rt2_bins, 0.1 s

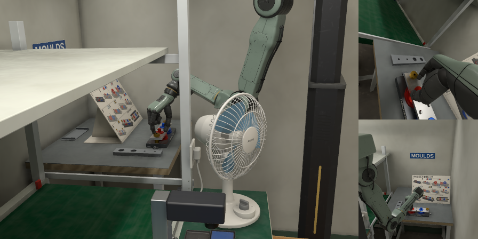R 569 -32 870, 2 3 -100, 61 79 4, 23, tips 19 28 148, 19 88 151, 8 53 90, -13 48 80. Base. Camera -59 1437 1371, 33 -90 -27, -94 -33 -3

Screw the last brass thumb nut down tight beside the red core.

0 131 131 129 128 128 128 211 128 128 128 128 127 128 128 128 128 128 128 128 128 128 128
